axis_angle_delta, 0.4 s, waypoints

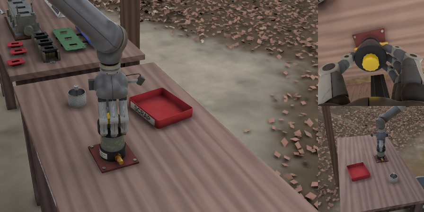R 629 -54 130, 0 -1 -100, -29 -96 1, 82, tips 0 -54 176, 30 41 178, 0 51 178, -30 43 178. Base. Camera 236 -1062 821, 42 76 -50, 88 -47 3

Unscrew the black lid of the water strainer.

position: 0.1 0.1 0.0; rotation: 0.01 0.01 1.00 49.6; gripper: 6.8; thumb: 0.0 3.3 -0.6; index: 0.0 -1.5 -0.2; middle: 0.0 -2.5 -0.3; ring: 0.0 -1.7 -0.3
base: 0.0 0.0 0.0
